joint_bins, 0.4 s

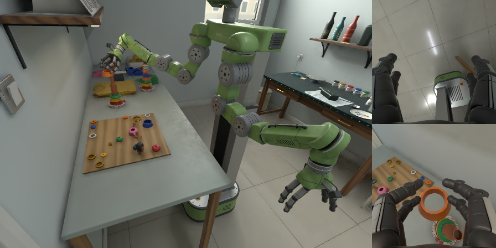R joints 41 26 72 19 98 -123 70, 631 -410 305, 63 53 -57, 64 -77 0, 32, tips 18 -26 145, 18 22 144, -18 33 146, -18 -33 146. L joints 96 -11 82 51 56 -143 118, 29 659 124, -2 19 -98, 93 -36 -9, 126, tips 18 74 147, 18 -74 147, -18 -74 147, -18 74 147. Torso joints 646. Base. Camera 556 833 664, -31 -77 -56, -94 35 4

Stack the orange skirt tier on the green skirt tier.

149 170 80 119 142 114 113 64 128 128 128 128 128 128 128 128 128 128 128 128 128 127 133 122 127 130 127 255 128 128 128 128 128 128 128 128 128 128 128 128 126 128 128 128
